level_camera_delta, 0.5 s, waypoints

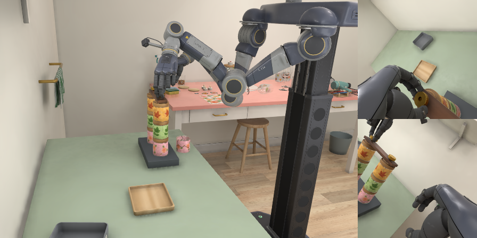R -37 299 1436, -33 90 -28, -69 -43 -58, 40, tips 15 19 124, 24 74 125, 6 74 125, -10 40 66, -22 39 59. L -55 271 1090, 0 100 0, 19 0 98, 24, tips 15 -25 124, 24 -65 125, 6 -64 124, -10 -41 64, -21 -39 58. Base. Camera 1344, 1 32 95, 100 -3 0

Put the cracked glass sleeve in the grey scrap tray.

R500500500500500500501t500500500i500500500m500500500r500500500l500500500 L500500502500500500484t500490498i499504499m500504499r500500496l500499495 B500500500
